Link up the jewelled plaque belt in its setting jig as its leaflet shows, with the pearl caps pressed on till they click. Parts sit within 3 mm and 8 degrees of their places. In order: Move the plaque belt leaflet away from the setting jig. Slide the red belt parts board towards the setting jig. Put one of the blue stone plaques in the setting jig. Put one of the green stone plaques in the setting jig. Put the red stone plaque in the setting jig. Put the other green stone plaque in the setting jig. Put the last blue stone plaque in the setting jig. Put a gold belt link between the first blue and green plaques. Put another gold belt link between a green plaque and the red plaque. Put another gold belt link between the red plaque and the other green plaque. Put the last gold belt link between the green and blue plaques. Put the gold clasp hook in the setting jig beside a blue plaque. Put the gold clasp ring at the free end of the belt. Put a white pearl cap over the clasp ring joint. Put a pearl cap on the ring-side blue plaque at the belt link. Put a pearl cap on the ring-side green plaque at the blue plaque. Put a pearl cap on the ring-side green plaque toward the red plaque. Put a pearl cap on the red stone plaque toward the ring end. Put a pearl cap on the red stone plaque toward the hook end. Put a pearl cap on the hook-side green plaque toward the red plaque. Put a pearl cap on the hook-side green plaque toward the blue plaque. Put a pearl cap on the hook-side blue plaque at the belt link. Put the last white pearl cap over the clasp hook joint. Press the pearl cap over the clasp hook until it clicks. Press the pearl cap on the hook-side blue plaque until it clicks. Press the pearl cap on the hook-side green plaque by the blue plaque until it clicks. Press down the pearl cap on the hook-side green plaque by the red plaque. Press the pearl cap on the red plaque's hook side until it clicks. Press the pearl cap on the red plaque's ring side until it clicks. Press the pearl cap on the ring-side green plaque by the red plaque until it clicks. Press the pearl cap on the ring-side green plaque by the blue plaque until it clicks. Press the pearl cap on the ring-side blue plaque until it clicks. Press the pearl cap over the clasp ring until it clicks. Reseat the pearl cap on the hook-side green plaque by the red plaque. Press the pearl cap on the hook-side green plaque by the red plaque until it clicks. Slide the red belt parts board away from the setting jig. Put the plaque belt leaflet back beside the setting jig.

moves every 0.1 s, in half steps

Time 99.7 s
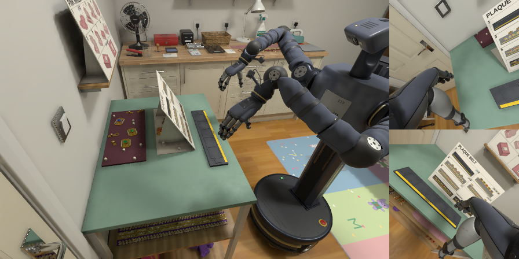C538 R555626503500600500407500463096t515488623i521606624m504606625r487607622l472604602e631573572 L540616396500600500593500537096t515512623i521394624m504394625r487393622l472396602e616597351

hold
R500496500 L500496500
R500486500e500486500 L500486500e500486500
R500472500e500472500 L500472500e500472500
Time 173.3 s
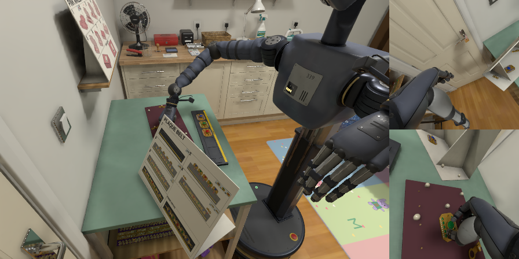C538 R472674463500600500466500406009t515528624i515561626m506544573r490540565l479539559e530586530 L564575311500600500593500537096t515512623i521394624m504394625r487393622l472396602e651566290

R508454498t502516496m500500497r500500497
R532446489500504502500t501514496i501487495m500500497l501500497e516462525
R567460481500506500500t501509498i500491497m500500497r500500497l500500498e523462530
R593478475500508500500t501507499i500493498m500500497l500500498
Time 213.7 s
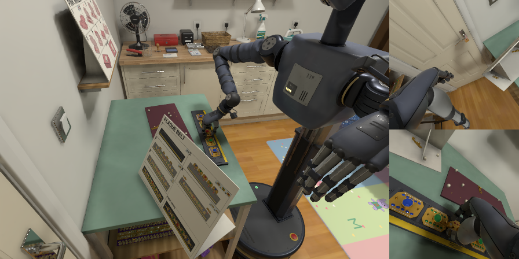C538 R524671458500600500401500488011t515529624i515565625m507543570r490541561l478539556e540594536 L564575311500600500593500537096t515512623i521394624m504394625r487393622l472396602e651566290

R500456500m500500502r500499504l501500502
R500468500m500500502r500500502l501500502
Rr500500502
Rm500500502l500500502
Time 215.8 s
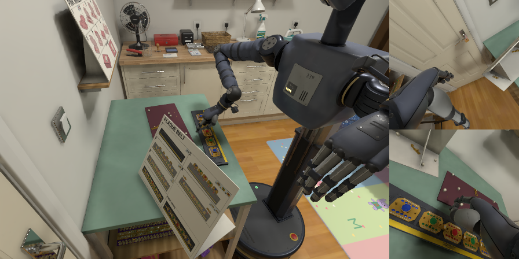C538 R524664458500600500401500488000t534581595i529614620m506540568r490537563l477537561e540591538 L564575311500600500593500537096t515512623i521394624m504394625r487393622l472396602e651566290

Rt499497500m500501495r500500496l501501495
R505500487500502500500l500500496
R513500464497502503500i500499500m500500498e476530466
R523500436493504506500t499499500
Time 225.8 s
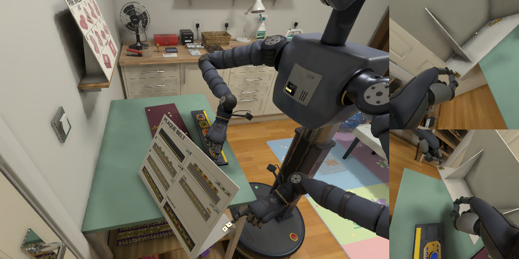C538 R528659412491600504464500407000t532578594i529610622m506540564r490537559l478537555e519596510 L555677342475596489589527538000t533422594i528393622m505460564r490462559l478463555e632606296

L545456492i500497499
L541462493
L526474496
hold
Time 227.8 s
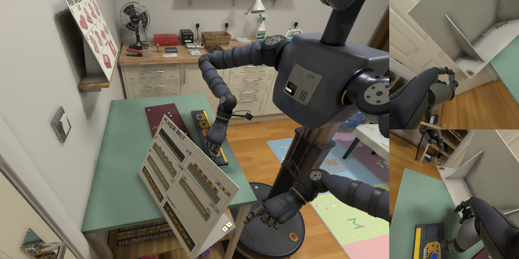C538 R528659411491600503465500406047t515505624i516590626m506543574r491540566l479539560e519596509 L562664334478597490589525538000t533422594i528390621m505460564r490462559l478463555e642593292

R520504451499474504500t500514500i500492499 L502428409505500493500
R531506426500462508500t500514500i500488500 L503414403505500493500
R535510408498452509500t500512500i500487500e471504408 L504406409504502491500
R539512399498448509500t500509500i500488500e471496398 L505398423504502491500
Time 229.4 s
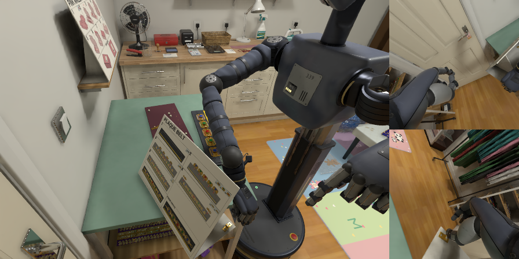C538 R543668339479596480568500426011t515528624i515565626m506544574r491540566l479538560e519593436 L568580303499600499593501537000t533422594i528390621m505460564r490462559l478463555e664562295

L500490500
R500500500
hold
R497502503
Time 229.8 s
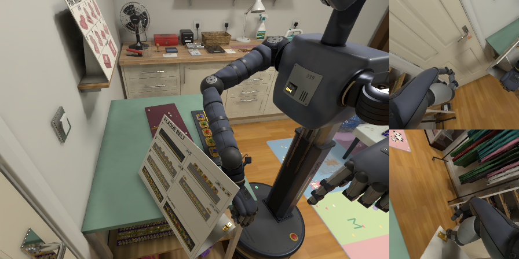C538 R542668338478596480568500426011t515528625i515566626m506544575r490540566l479539560e520594436 L569578303500600500593500537000t533422594i528390621m505460564r490462559l478463555e663563294

R484512500500498500500e506522507
R469522499e512542510
R465530500e517548511
R469530501e518544508
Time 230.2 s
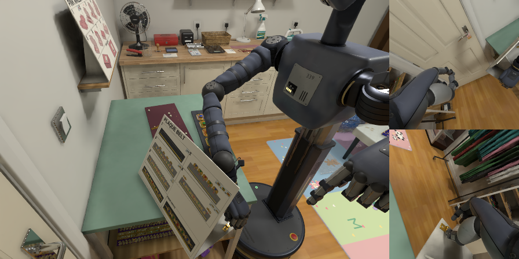C538 R537672337479596480568500427011t515528625i515566626m506544575r490540566l479539560e522601438 L568578303500600500593500537000t533422594i528390621m505460564r490462559l478463555e663563294

R480528500e517536504
R490522500e513526503
R498514500
hold
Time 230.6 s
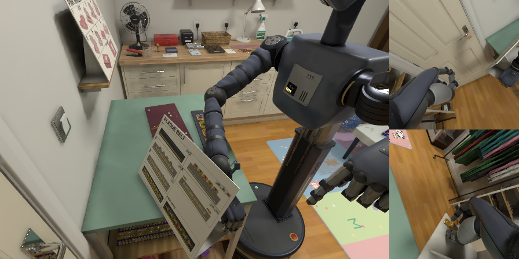C538 R534677338479596480568500427012t515528624i515566626m506544575r490540566l479539560e525607438 L568578303500600500593500537000t533422594i528390622m505460564r490462559l478463555e663563294

hold
Rt500503500i500496500
Rt500506500i500494500 L500500500
Ri500493500
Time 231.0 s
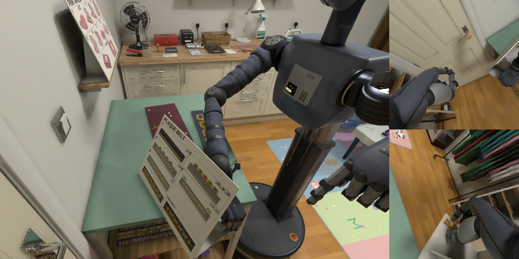C538 R534677338478596480568500427009t514529625i515563626m506543575r490540566l479539560e525607438 L568578303500600500593500537000t533422594i528390621m505460564r490462559l478463555e663563294

Rt501506500i501493500
Rt501506500i500498499
Rt501506500
Rt501504499i501492498
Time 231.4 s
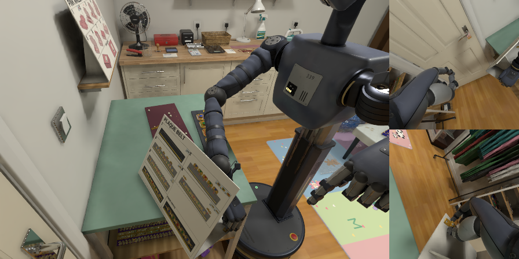C538 R534677338478596480568500427003t514534625i515561626m506544575r490540566l479539560e525607438 L569578303500600500593500537000t533422594i528390621m505460564r490462559l478463555e663563294

Rt501507497i502486497m500500498r500500498l500500498
Rt502511496i503482495m500500497r500500497
Rt502513495i503482494m500500497l501500497
R498500502m500500497r500500497
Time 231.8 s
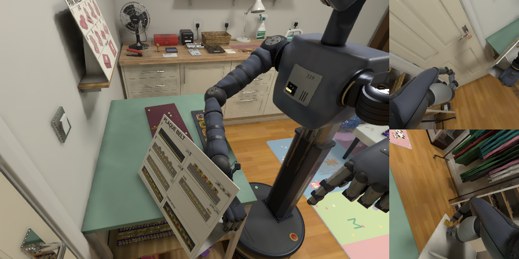C538 R534677337479596480568500427001t515534624i516558626m506544572r490540564l479539557e525607438 L569578302500600500593500537000t533422594i528390621m505460564r490462559l478463555e663563294

R509484502t502514495m500500497r500500497l501501498e499504506
R521462502m500500497r500500497l501500498e494500511
R539454512t501510497i502488496m500500497r500500497l500500498
R555458527t501506499i502492498m500500497r500500497l500500498
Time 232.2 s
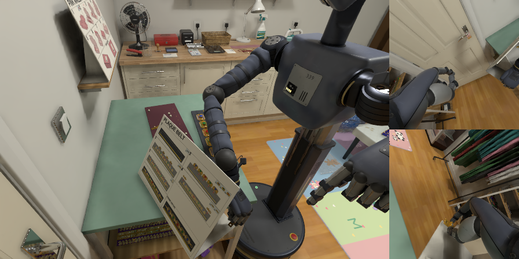C538 R540670339478596480568500427002t515534624i516558626m506544568r490540560l479540555e523606441 L568578302500600500593500537000t533422594i528390622m505460564r490462559l478463555e663563294

R559470546m500500497r500501498l500501498
R551480562t501509498i501491497m500500497
R527490576500518500500t501511497i501490497m500501498r500501499l500501499
R502496584500542500500t501513496i501488496m500501498r500501499l500501498
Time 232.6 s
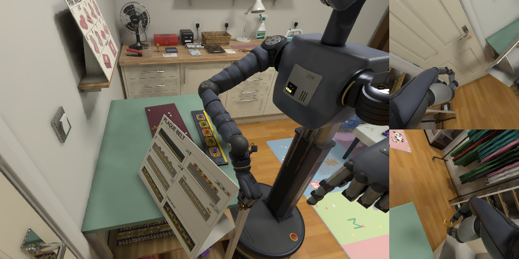C538 R548666353476595482561500421003t514533625i516558626m506544565r490541558l479541553e518606451 L568578302500600500593500537000t533422594i528390621m505460564r490462559l478463555e663563294

R484498585500558500500t502514496i502487496m500501498r500501498
R474496586500564500500t502515495i502486495
R470498587500564500500i503485494r499501499
R471500589500564500500r499501499
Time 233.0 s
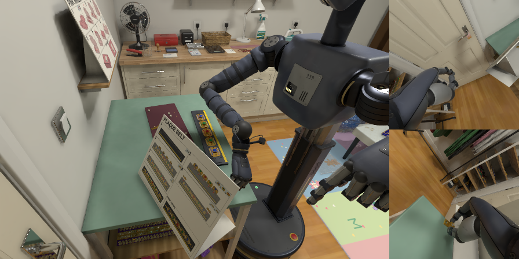C538 R544666370471595492526500403002t514534625i516557626m506545563r490542557l478542551e520615471 L568578303500600500593500537000t533422594i528390621m505460564r490462559l478463555e663563294

R471500589500564500500
R470500587502564500500r500501499
R468500587502564500500
R468500587502564500500
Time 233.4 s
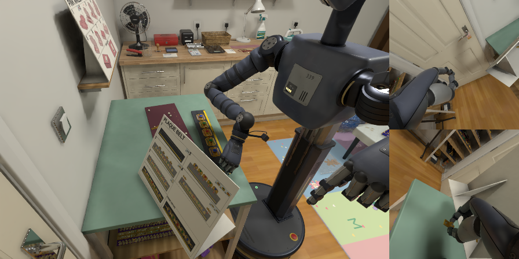C538 R537665392472596507474499403002t514534624i517557626m506545563r490543556l478542551e527623486 L568578303500600500593500537000t533422594i528390622m505460564r490462559l478463555e663563294

R469500589502564502500
R469502589502564502500e526512543
R469502589502564500500t503514496e524506542
R467502589502564500500e523506540
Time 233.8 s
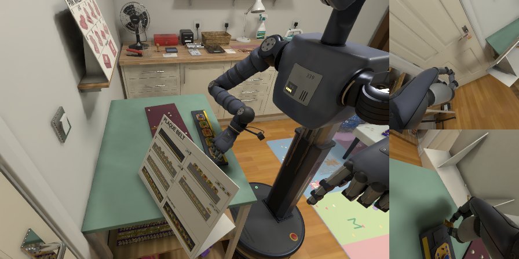C538 R530665411478596518433499426002t514534625i517557626m506545563r490543556l478542551e533626497 L568578303500600500593500537000t533422594i528390622m505460564r490462559l478463555e663563294

R467502589502562500500
R467500589502562500500
R468502587502564500500
R471504582504562499500
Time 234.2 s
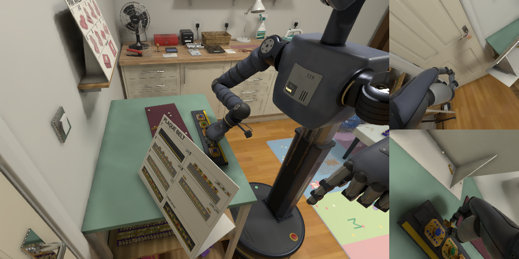C538 R524665430489596526407499463003t515534625i517557626m506545563r490543556l478542551e538626505 L568578303500600500593500537000t533422594i528390621m505460564r490462559l478463555e663563294

R477514562504546499500e513500520
R486522538504526499500
R494520518t503513496i501488496
Rt503509498i500492498
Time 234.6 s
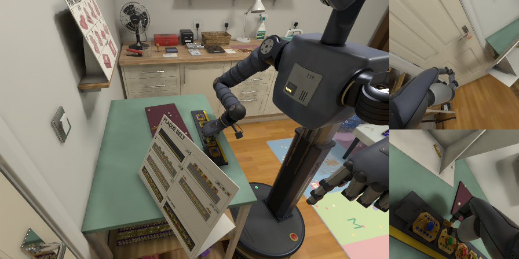C538 R521668437494596529402500479003t515534625i516557626m506545563r490543556l478542551e541626509 L568578303500600500593500537000t533422594i528390621m505460564r490462559l478463555e663563294

R500502502t503507498i500493498m500500501r500500501
R500500500500500500500t502508498m500499501l500500501
R500502500m500499502r500499502l500499502
R511504502t500508498
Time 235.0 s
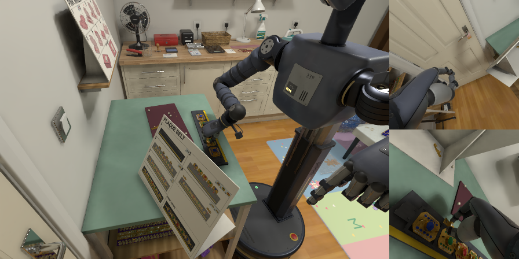C538 R521668437494596529402500479003t517534625i516558626m506544564r490542557l478541552e541626509 L568578303500600500593500537000t533422594i528390621m505460564r490462559l478463555e663563294

R524506505
R528506506
R524506505
R515508503
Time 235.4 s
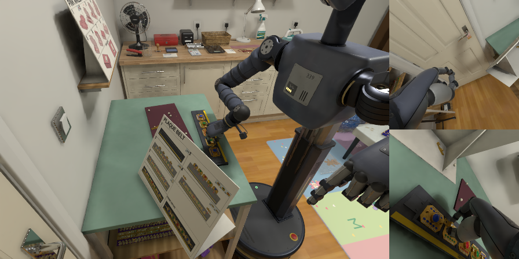C538 R527670438494596529402500479003t516533625i516558626m506544565r490542558l478541553e543628510 L569578303500600500593500537000t533422594i528390621m505460564r490462559l478463555e663563294

R504510501
R500514500
R500514500
R500514502
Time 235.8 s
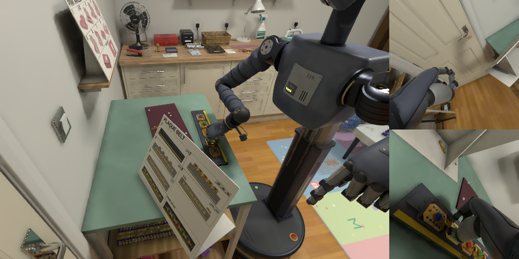C538 R527672438494596529402500479003t515534625i516558626m506544565r490542558l478541553e544628510 L568578303500600500593500537000t533422594i528390621m505460564r490462559l478463555e663563294

R500516500
R500514500t501509497i502490497l501500500
R500508500t501511497i502489497
Rt501512496i502488496m500501499r500501499l501501499
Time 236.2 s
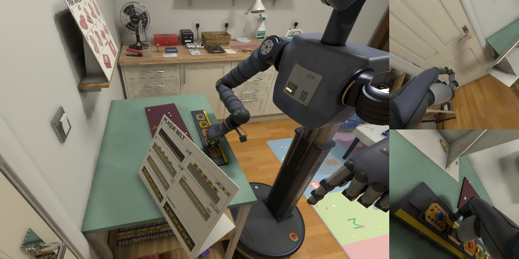C538 R527674438494596529402500479002t515534624i516558626m506544565r490542558l479541553e545629510 L569578303500600500593500537000t533422594i528390621m505460564r490462559l478463555e663563294

Rt502513496i502486495m500501498r500501498
Rt502512497i502488496
Rt501505499i501495499m500499500r500499500
Rt500499500i500501500m500499501r500499501l500499501
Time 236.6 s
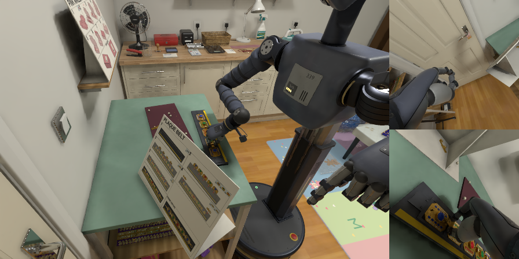C538 R527674438494596529402500479003t514534625i516558626m506545564r490542557l479542552e545629510 L569578303500600500593500537000t533422594i528390621m505460564r490462559l478463555e663563294

Rt500498500i500502500
Rt500497500i500503500m500500501
Rt500497500i499505500
Rt501493499i499510499m500500502r500500502l500500502
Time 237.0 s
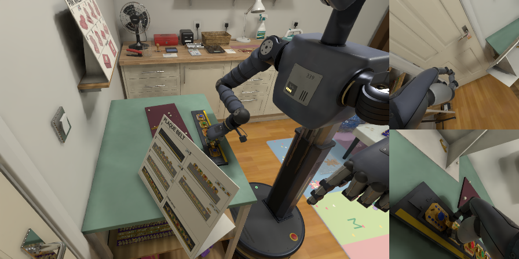C538 R527674438494596529402500479007t514530625i516560626m506544565r490542558l478541553e545629510 L569578303500600500593500537000t533422594i528390621m505460564r490462559l478463555e663563294

Rt501495500i499511499m500501504r500499504
Rt501499500i499509499m500501504l501498503
Rm500499507l501498503
Rt500505500i500499500r500500505l500499505
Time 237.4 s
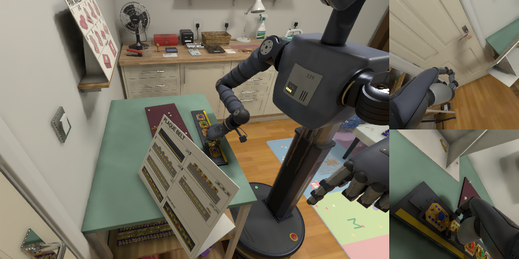C538 R527674438494596529402500479016t515526625i515570625m507544571r490540562l479539556e545629510 L569578303500600500593500537000t533422594i528390622m505460564r490462559l478463555e663563294

Rt501509498i501492499m500499502r500500503l500500502
Rt501513497i502486498m500500497r500501498l500501499
Rt502511496i502488497m500500497r500500497l501501497
R500498500t500494501i499503501m500500503r500499502l500500502
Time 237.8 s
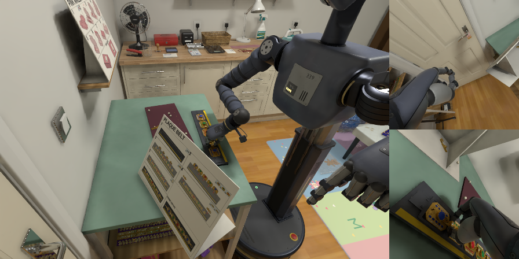C538 R527674439494596529402500479002t515534623i516560623m507543570r490541562l479540556e545629510 L568578303500600500593500537000t533422594i528390621m505460564r490462559l478463555e663563294

R500482500t500492501m500499503r500500502l500499503
R498462500t499491502i498507502m500500502r500500502
R500456500t500497501i500502501m499500501r500500501e484492493
R502460500e484492493
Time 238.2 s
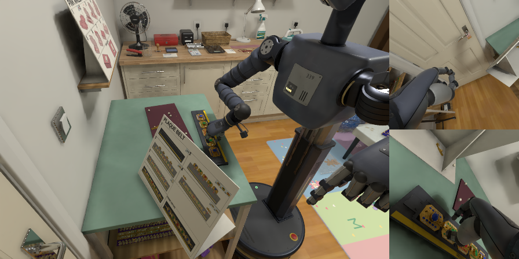C538 R527668439494596529402500479014t515526625i515567625m507543573r490540565l478539559e543628510 L568578303500600500593500537000t533422594i528390622m505460564r490462559l478463555e663563294

R500474500t500502500i500499500
R500488500
hold
R500500500
hold
Rt509504500i500504501m500500502r500500501
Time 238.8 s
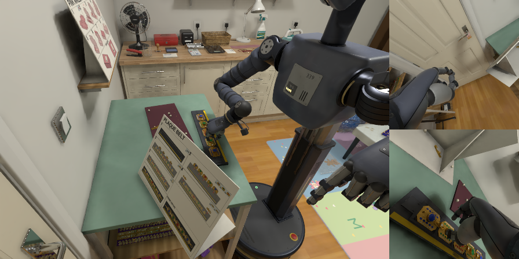C538 R527664439494596529402500479012t515528625i515566626m506543574r490540565l478539560e542627509 L568578303500600500593500537000t533422594i528390622m505460564r490462559l478463555e663563294

Rt535520494i499533498m499506525r500498510l501499503
Rt549539480i502558487m498544550r497518543l498504523
Rt541554464i511567473m498589539r492566552l489534544
Rt509558456i509543476m500602502r492600523l484572531
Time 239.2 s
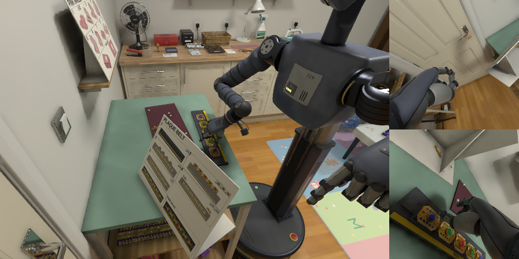C538 R527665439494596529402500479019t558553615i516610621m505563616r489544595l476538574e542627509 L568578303500600500593500537000t533422594i528390621m505460564r490462559l478463555e663563294

Rt491542466i507518486m500569478r495583493l484575505
Rt491519484i503505495m500518489
Rt493504498i503500500l497517489
Rt495495508i503491508m500457520r501488509l499502498
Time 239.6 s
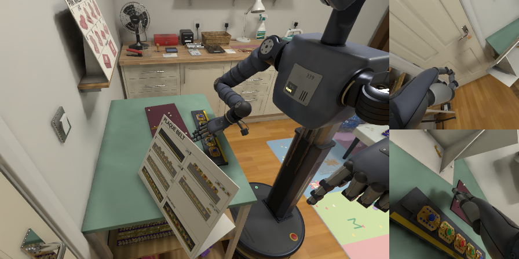C538 R527665438494596529402500479026t560602575i526641600m504645610r482639603l462617591e542627509 L568578303500600500593500537000t533422594i528390621m505460564r490462559l478463555e663563294

Rt491487515i503482515m501410501r504434515l503468514
Rt484481516i502478516m501404462r507401482l513428500
Rt480482511i501483511m500439439r507418448l516425468
Rt483491504i500489506m500482453r504464441l508453453
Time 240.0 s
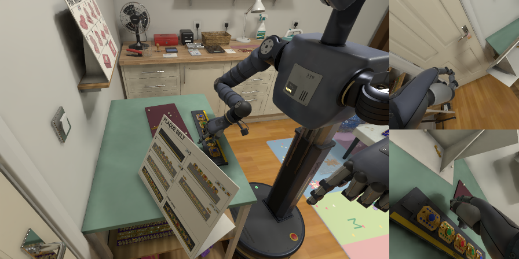C538 R527665439494596529402500479000t542585593i529618618m505542584r489542591l473549592e542627509 L568578303500600500593500537000t533422594i528390621m505460564r490462559l478463555e663563294

Rt491497500i500492503l506489464
Rt497497501m500500494
Rl501501495
R500500490494504501500
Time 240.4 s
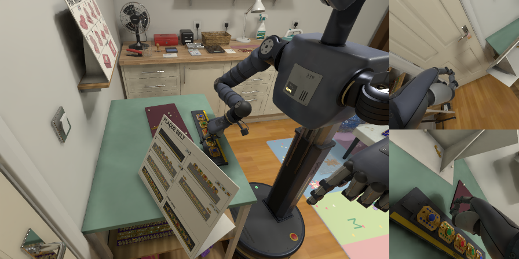C538 R527665439494596529402500479000t533580594i529610621m505541564r491537559l478537556e542627509 L568578303500600500593500537000t533422594i528390622m505460564r490462559l478463555e663563294

R501500475489510505500
R501500459481516506500t500499500
R500500447477520507500
R499502441474522510500
